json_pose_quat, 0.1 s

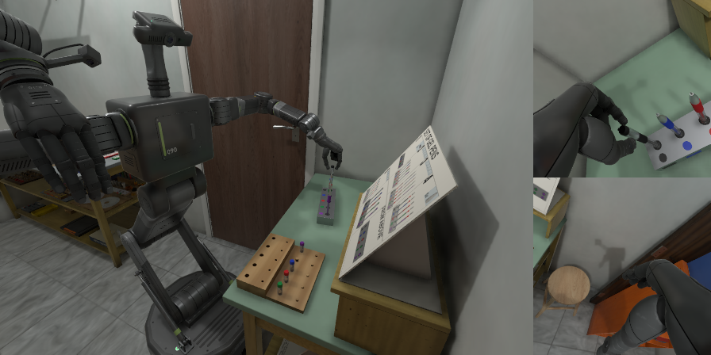R 369 -361 437, 0 0 -100, 100 0 0, 96, tips 15 -12 123, 21 106 124, 4 106 125, -13 107 122, -28 104 102. L 399 534 158, 7 3 -100, -93 -37 -7, 12, tips 15 -27 125, 15 -63 126, 7 -44 65, -10 -42 58, -22 -41 52. Base. Camera 797 -464 589, -56 72 -42, 79 61 -2
{"right": {"position": [0.369, -0.361, 0.437], "rotation": [0.001, -0.707, -0.707, 0.000], "gripper": 0.096, "thumb": [0.015, -0.012, 0.123], "index": [0.021, 0.106, 0.124], "middle": [0.004, 0.106, 0.125], "ring": [-0.013, 0.107, 0.122], "little": [-0.028, 0.104, 0.102]}, "left": {"position": [0.399, 0.534, 0.158], "rotation": [0.029, -0.826, 0.562, -0.020], "gripper": 0.012, "thumb": [0.015, -0.027, 0.125], "index": [0.015, -0.063, 0.126], "middle": [0.007, -0.044, 0.065], "ring": [-0.010, -0.042, 0.058], "little": [-0.022, -0.041, 0.052]}, "base": [0.000, 0.000, 0.000]}

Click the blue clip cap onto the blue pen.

{"left": {"position": [0.398, 0.534, 0.157], "rotation": [0.028, -0.826, 0.562, -0.020], "gripper": 0.013, "thumb": [0.015, -0.027, 0.124], "index": [0.015, -0.067, 0.126], "middle": [0.007, -0.043, 0.071], "ring": [-0.010, -0.041, 0.063], "little": [-0.022, -0.039, 0.056]}}
